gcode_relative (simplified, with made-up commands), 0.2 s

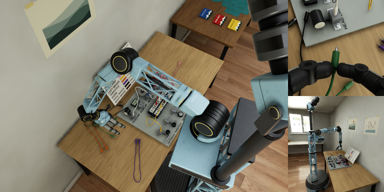R 640 -27 135, -38 -41 -83, -82 56 10, 5, tips 0 -17 159, 30 94 176, 0 11 160, -30 96 176. Base. Camera 167 583 1657, 19 -49 -85, -93 -38 0

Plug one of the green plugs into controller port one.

G91 G1 X-10.8 Y-12.9 Z31.4 A3.7 B-3.6 C12.3 S0.0
M100 (thumb) 0.0 3.0 -3.0
M100 (middle) 0.0 -4.0 -4.0
